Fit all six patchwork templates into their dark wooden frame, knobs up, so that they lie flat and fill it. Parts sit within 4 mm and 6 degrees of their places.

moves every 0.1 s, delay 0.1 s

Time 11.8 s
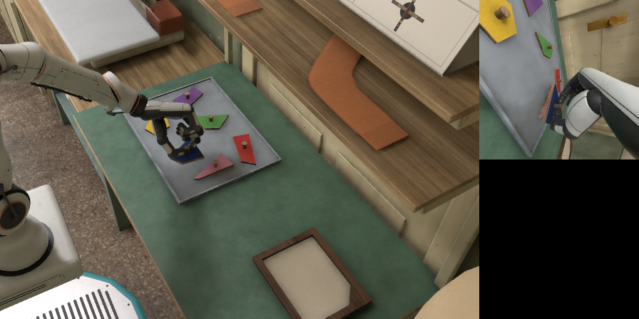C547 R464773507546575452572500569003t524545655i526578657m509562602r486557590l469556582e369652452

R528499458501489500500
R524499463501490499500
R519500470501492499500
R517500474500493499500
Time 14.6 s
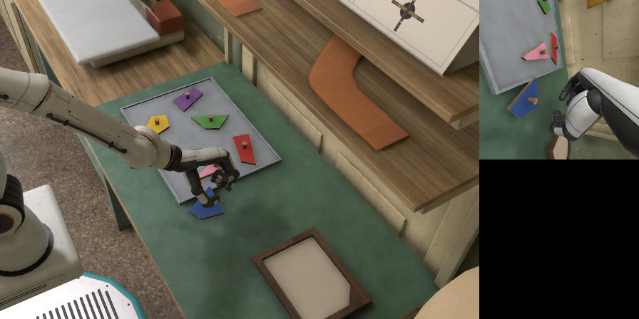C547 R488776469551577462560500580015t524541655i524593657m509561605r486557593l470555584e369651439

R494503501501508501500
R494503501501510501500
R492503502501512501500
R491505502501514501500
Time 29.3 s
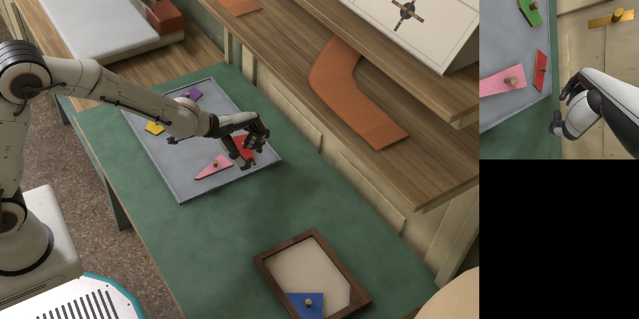C547 R511774505561574471543500590016t524540654i524593656m509561605r486557593l469555584e390658453

R490499533500502500500
R489501535501502500500
R490505535501502500500
R491509531500502500500
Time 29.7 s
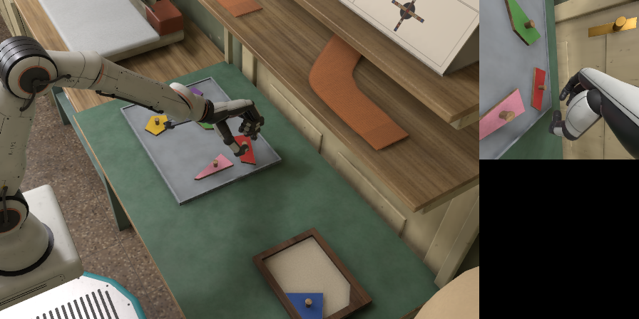C547 R506775520559574468547500588016t524540654i524593656m509561605r486557593l469555584e391661462

R493512522
R497511510
R499506502501500500500
hold
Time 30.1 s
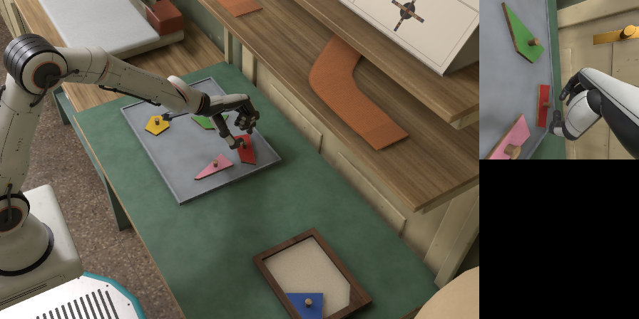C547 R504780528559574467549501587016t524540654i524593656m509561605r486557593l469555584e393664466

hold
hold
hold
hold
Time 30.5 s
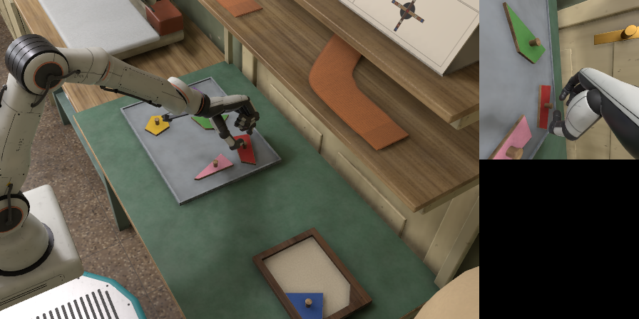C547 R504781528558574467549500587016t524540654i524593656m509561605r486557593l469555584e393664466

R500499498
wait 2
R500500499
R500507499
R500515499
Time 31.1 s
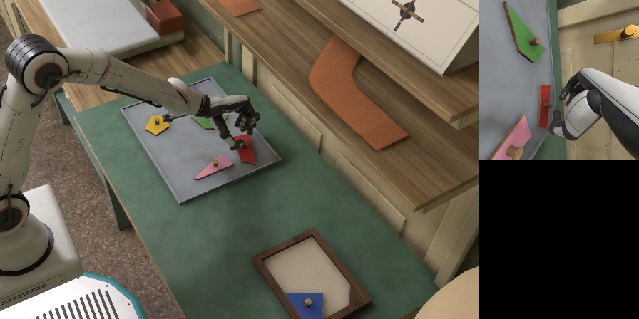C547 R504781528558574467549500587016t524540654i524593656m509561605r486557593l469555584e393664466

R499517499
R499514499
R499507499
hold
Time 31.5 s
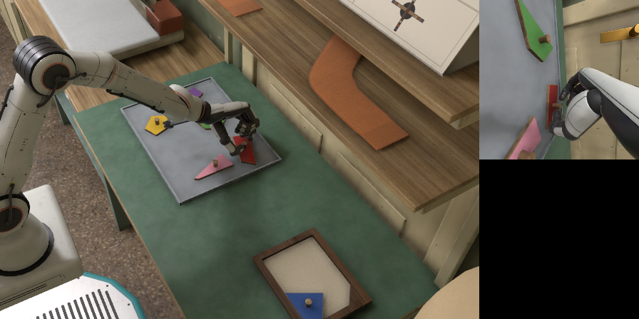C547 R504787528558574467549500587016t524540654i524593656m509561605r486557593l469555584e396667469

hold
Rt500502500i500497500
Rt500504500i501495500
hold
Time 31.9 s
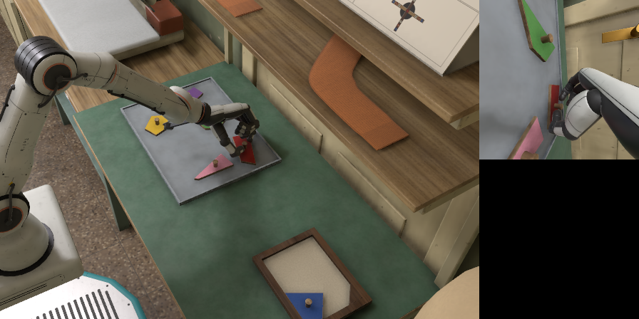C547 R504788528558574467549500587013t524542654i524591657m509561605r486557593l469555584e396667469

Rt500503500i501495500
Rt500502500i500495500
Rt500502500i500495500
Rt500503500i500495500
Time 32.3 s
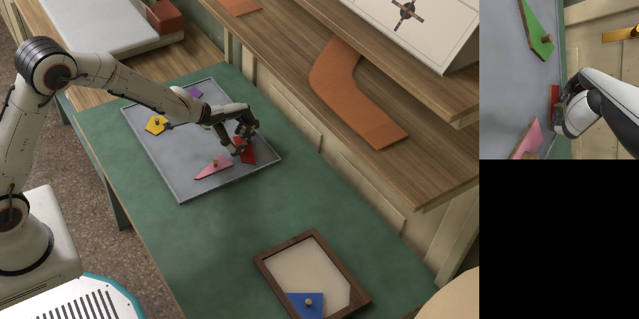C547 R504788528558574467549500587007t524545654i525586657m509561605r486557593l469555584e396667469

Rt500503500i501495500
Rt500504500i501495500
Rt500504500i501495500
Rt500500499i500499500
